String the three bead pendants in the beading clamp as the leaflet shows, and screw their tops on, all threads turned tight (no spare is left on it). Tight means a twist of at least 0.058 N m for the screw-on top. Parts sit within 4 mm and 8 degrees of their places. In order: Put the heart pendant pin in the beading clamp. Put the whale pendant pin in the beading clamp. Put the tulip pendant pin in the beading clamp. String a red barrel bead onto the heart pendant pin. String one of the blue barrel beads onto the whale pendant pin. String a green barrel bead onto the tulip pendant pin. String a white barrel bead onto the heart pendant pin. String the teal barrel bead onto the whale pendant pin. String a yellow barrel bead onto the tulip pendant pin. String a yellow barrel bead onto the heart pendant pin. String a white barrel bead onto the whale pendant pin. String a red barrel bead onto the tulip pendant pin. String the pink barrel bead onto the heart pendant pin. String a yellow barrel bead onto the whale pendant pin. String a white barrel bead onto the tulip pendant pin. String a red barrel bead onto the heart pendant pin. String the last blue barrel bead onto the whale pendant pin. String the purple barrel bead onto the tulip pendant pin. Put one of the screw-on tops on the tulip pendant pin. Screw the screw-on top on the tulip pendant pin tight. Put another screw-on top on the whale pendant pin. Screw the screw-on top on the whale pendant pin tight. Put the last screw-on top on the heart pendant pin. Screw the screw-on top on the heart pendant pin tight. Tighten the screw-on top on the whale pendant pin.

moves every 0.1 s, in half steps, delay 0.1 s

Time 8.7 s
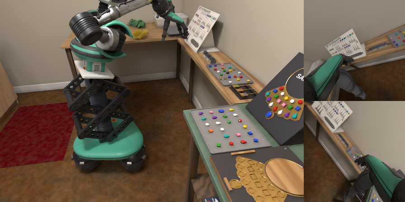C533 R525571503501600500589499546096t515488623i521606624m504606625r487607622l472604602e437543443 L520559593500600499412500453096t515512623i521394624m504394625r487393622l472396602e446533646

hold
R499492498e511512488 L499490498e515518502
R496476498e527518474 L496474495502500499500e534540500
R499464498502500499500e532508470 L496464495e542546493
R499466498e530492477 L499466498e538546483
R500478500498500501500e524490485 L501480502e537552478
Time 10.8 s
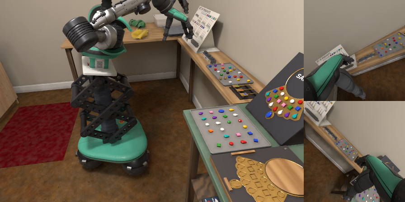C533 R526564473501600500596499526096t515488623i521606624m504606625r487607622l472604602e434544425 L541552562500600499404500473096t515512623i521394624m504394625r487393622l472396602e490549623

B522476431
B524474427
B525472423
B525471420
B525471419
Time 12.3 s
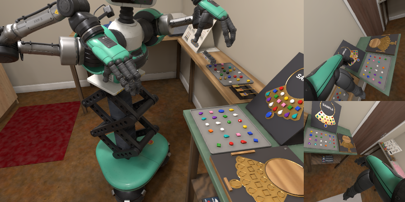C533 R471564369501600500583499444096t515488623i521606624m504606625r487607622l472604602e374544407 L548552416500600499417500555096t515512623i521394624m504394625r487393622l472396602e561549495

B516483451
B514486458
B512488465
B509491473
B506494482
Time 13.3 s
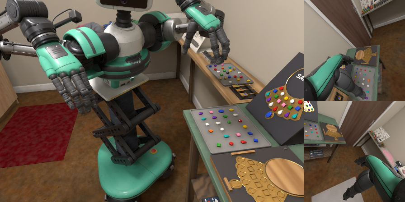C533 R451564357500600499572499431096t515488623i521606624m504606625r487607622l472604602e362544410 L534552390500600499427500568096t515512623i521394624m504394625r487393622l472396602e560549466

hold
hold
hold
hold
R498488501e497494500 L498488501e497492500
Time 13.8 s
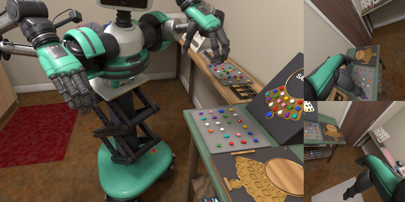C533 R451564357500600500573499431096t515488623i521606624m504606625r487607622l472604602e362544410 L534552390500600499427500568096t515512623i521394624m504394625r487393622l472396602e560549466

R497472503499500498500e495478497 L497470503499500498500e491478502
R497456503e492460497 L495452504e487462506
R495446504e495452491 L495444504e483458504
R498448504e495456488 L498450501e483466502
R502454499e496456490 L502456499e484468500
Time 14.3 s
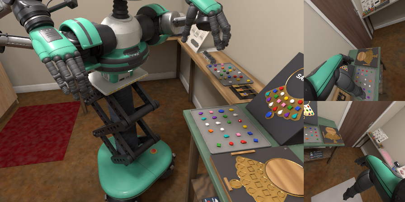C533 R450552358501600499572498431096t515488623i521606624m504606625r487607622l472604602e360535409 L534540391500600499427501568096t515512623i521394624m504394625r487393622l472396602e556540466

R503462497e496456493 L503464497e487470503
R503464497e496456493 L503466497e487472503
R502470499e496454495 L502470499500500500500e488472505
R502486499501500502500e496464498 L502486499e494484505
L502500499
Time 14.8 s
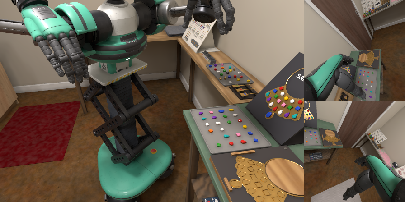C533 R451544357501600500572499431096t515488623i521606624m504606625r487607622l472604602e359523407 L534532390500600499427501568096t515512623i521394624m504394625r487393622l472396602e553532467

L502506499501500502500
L502500499
hold
hold
Lm500502500
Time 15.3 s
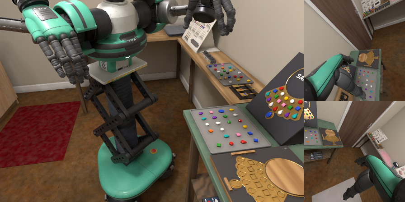C533 R451545357500600500573500431096t515488623i521606624m504606625r487607622l472604602e360523407 L534533390499600499427500568096t515512623i521394624m504394625r487393622l472396602e553533467

Li498500500m500519499r500511501l500502501
Li496500500m500544485r500542494l502524507
Li495500500m502556462r502564467l506554496
Lm502542456r503552448l507562468
Li498500500m502519468r502524453l504539454
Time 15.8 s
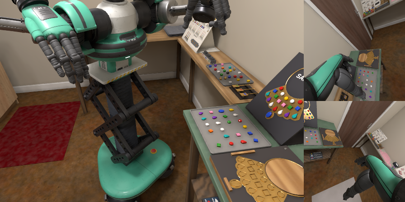C533 R451544357500600500573500431096t515488623i521606624m504606625r487607622l472604602e360523407 L534533390499600499427500568074t515512623i516395624m505452592r489457592l477449599e553533467

Ll502512462
Lm500501494r500500493
Lm500500495r500500498
L501500502r500500498l500500498
L504502502500502503500
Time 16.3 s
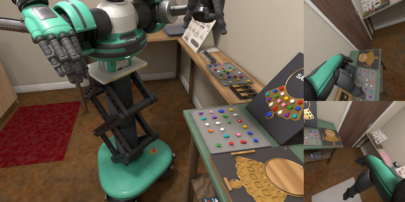C533 R451544357500600500573500431096t515488623i521606624m504606625r487607622l472604602e360523407 L534533390499600499427500568072t515512623i516395624m506456575r490460567l479461561e554533467

L510508505501504507500
L516514510499506511500
L525520513500508516500e519538518
L530528516499510520500e520548520
L537534521497510524500e525556529
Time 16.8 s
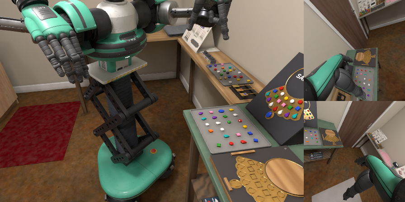C533 R451544357501600500573499431096t515488623i521606624m504606625r487607622l472604602e360523407 L539537393487599499432492573072t515512623i516395624m506457574r490460566l478461560e558541471

L546538529497510527500e526566539
L554542535495510528500e524570546
L558548542494510527500e522574555
L562554552491510526500e518582566
L568556563488508523500e513580576
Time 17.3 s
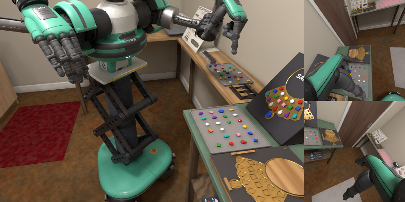C533 R451544357501600500573500431096t515488623i521606624m504606625r487607622l472604602e360523407 L553550403463593496443481580072t515512623i516394624m506457574r490460566l478461560e564560485

L572558570489504520500e507578584
L571560581488502516500e501574592
L567560590486500512500e494568600
L564556598488498508500e488556606
L558552603491498502500
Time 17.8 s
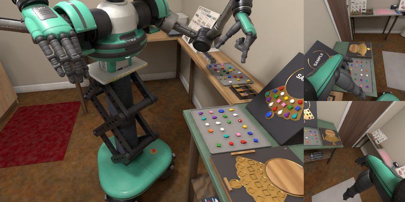C533 R451544357501600500573500431096t515488623i521606624m504606625r487607622l472604602e360523407 L571566426451586485447484583072t515512623i516394624m506457574r490460566l478461560e563580511

L549546606493500495500
L540538603495500491500
L530530598498500489500e473504603
L522522592501504483500e475488599
L513514585504506480500e477480589
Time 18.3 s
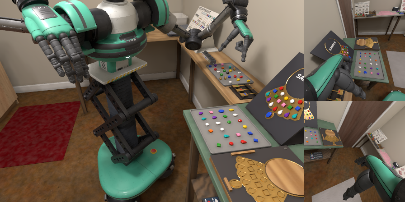C533 R451544357501600500573500431096t515488623i521606624m504606625r487607622l472604602e360523407 L581575453460590481446493584072t515512623i516394624m506457574r490460566l478461560e556584540

L505506573507508481500e479474579
L500500561507510481500e482466568
L495496549507512481500e486462560
L492496539508514482500e488462550
L488496529508514485500e492462539
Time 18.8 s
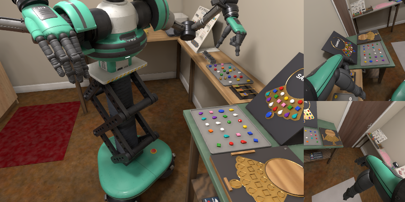C533 R451544357500600500573500431096t515488623i521606624m504606625r487607622l472604602e360523407 L581576469476597490453497588072t515512623i516394624m506457574r490460566l478461560e551575558

L487494522507514486500e494464532
L488496516508512488500e495470525
L489494509505510490500e499474517
L492496507505508493500e499480511
L494498505503506497500e499486508
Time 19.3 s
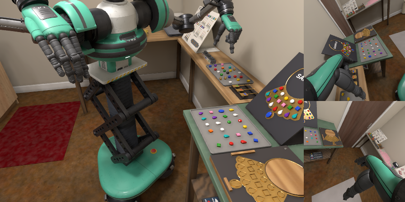C533 R451544357500600500573500431096t515488623i521606624m504606625r487607622l472604602e360523407 L579575473486599498463497593072t515512623i516394624m506457574r490460566l478461560e550568564

L497498503502502499500e500494503
hold
hold
hold
hold
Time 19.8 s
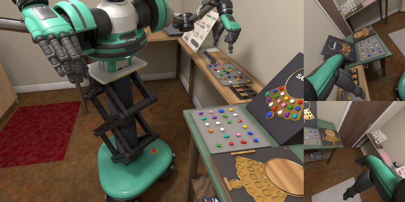C533 R451544357500600500573500431096t515488623i521606624m504606625r487607622l472604602e360523407 L578575473486599499464496593072t515512623i516394624m506457574r490460566l478461560e550567565

Le501516492
Le501534480
Le502542472
Le502534475
hold
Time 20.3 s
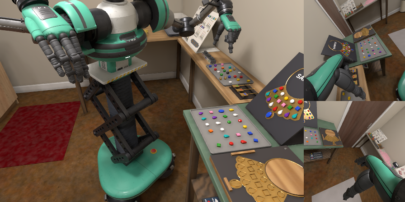C533 R451544357500600500573500431096t515488623i521606624m504606625r487607622l472604602e360523407 L579575473486599498463496593072t515512623i516394624m506457574r490460566l478461560e550575560

hold
hold
L512514495498504501500t500497501i500503501
L527532492497506503500t500491501i500508501
L545550488494508505500t500489501i500511501
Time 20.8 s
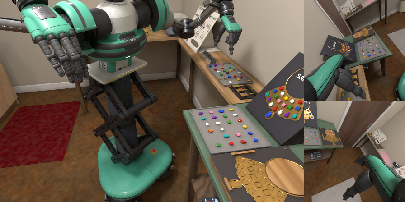C533 R451544357500600500573499431096t515488623i521606624m504606625r487607622l472604602e360523407 L581578473485599498466497594067t515509624i516398625m506457574r490460566l478461560e550576559

L556564485492510507500t500488500i500512500
L561572484492512507500t500489500i500513500
L558574484492514507500t500488500i500513500
L552570487491514508500t500486500i500514500
L549568489492512509500t500487500i500513500
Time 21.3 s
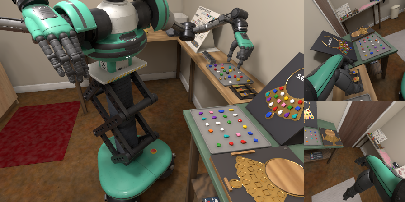C533 R451544357500600500573499431096t515488623i521606624m504606625r487607622l472604602e360523407 L596597468477597494477501597037t515490624i516419625m506457574r490460566l478461560e551580553

L546572489494512508500t500489500i500512500
L546574489494512505500t500491500i500504500
L540572489495508504500t500492500i500504500
L532564488497506503500t500499500i500504500
L521546490t501489498i501516497m500500498r500499498l501500498
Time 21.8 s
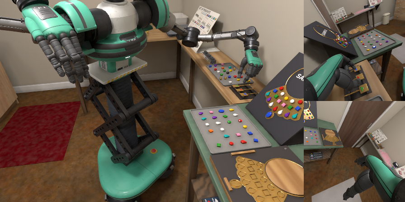C533 R451544357500600500573500431096t515488623i521606624m504606625r487607622l472604602e360523407 L607616465469595491487505599018t515476624i516430625m506457574r490460566l478461560e555584542

L512530492t500498500i499502500m500500501r500499500l501500500
L507514496t501488498i501508498m500500499r500500499l501500499
L502506499t499503501i499493502m500500501r500500501l500500501
hold
L500500500i499494501r500500501
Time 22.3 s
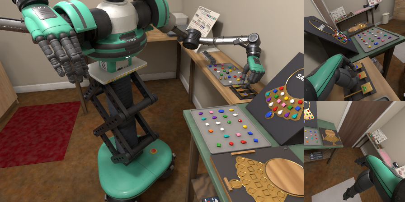C533 R451544357500600500573500431096t515488623i521606624m504606625r487607622l472604602e360523407 L609620464470595491487505599012t515472624i516434625m506457574r490460565l479461559e555585539

hold
hold
hold
hold
L500500500
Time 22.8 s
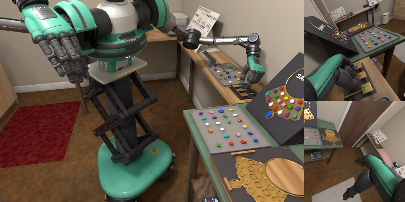C533 R451544357500600500573500431096t515488623i521606624m504606625r487607622l472604602e360523407 L609620464470595491487505599015t515474625i515432625m506457574r490460566l479461560e555585539

L498504501
L497508500
L494510500
L494510500
L497510500
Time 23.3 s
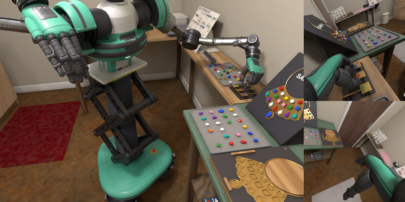C533 R451544357500600500573500431096t515488623i521606624m504606625r487607622l472604602e360523407 L608622464470595491487505599015t515474625i515432625m506457574r490460566l479461560e554586540

L497510500
L496510501
L496510501
L497510500
L499510498
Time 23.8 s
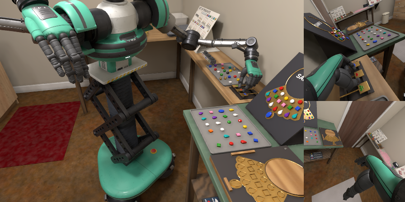C533 R451544357500600500573500431096t515488623i521606624m504606625r487607622l472604602e360523407 L607625464470595491487505599015t515474625i515432625m506457574r490460566l479461560e553587540

L500510500
L500510500
L500510500
L500508500
L500500500
